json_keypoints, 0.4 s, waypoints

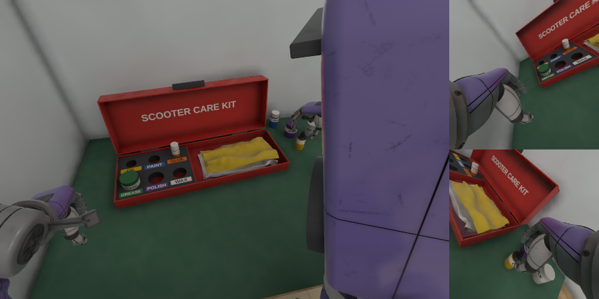R 479 -388 75, 12 2 -99, 98 17 12, 44, tips 15 18 124, 24 76 125, 6 77 125, -10 40 66. L 509 285 142, 9 -2 -100, -98 17 -9, 43, tips 14 -17 124, 21 -76 125, 4 -76 125, -13 -77 122. Base. Camera 163 197 550, 58 -45 -68, -61 -79 0
{"right": {"points": [464.8, -389.9, 194.6, 447.8, -393.3, 71.6, 510.0, -382.3, 79.2], "thumb": [15.0, 17.6, 124.3], "index": [23.5, 75.9, 125.5], "middle": [6.1, 76.5, 125.1], "ring": [-10.0, 40.4, 65.6]}, "left": {"points": [498.0, 286.5, 262.0, 477.4, 289.9, 139.6, 539.7, 279.2, 145.3], "thumb": [14.5, -17.4, 124.2], "index": [21.3, -75.8, 125.3], "middle": [4.2, -76.0, 125.1], "ring": [-12.7, -76.7, 121.7]}, "base": [0.0, 0.0, 0.000]}

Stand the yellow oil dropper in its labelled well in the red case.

{"right": {"points": [465.3, -391.1, 162.8, 448.3, -393.3, 39.8, 510.8, -382.4, 47.6], "thumb": [15.2, 16.9, 124.3], "index": [23.5, 76.1, 125.5], "middle": [6.1, 76.6, 125.1], "ring": [-10.0, 40.4, 65.7]}, "left": {"thumb": [14.6, -17.4, 124.2], "index": [21.3, -75.9, 125.2], "ring": [-12.6, -76.8, 121.6]}}
